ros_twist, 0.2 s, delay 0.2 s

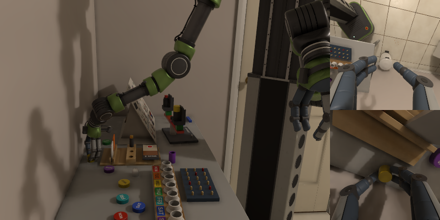R 493 -522 26, 13 -2 -99, 13 99 0, 24, tips 0 -22 145, 12 19 147, -12 20 147. L 438 317 366, 0 0 -100, 57 82 0, 36, tips 0 27 146, 12 -26 147, -12 -26 147. Base. Camera 1093 518 578, -68 -68 -28, -71 71 2

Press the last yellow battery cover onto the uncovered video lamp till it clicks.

right_twist: {linear: {x: 0.002, y: 0.003, z: 0.023}, angular: {x: 0.00, y: 0.00, z: 0.00}}
right_gripper: {position: 0.004}
right_thumb: {thumb_x: 0.000, thumb_y: 0.078, thumb_z: -0.059}
right_index: {index_x: 0.000, index_y: -0.065, index_z: -0.041}
right_middle: {middle_x: 0.000, middle_y: -0.065, middle_z: -0.039}
left_twist: {linear: {x: 0.000, y: 0.000, z: 0.000}, angular: {x: 0.00, y: 0.00, z: 0.00}}
left_gripper: {position: 0.036}
left_thumb: {thumb_x: 0.000, thumb_y: 0.000, thumb_z: 0.000}
left_index: {index_x: 0.000, index_y: 0.000, index_z: 0.000}
left_middle: {middle_x: 0.000, middle_y: 0.000, middle_z: 0.000}
cmd_vel: {linear: {x: 0.000, y: 0.000}, angular: {z: 0.00}}
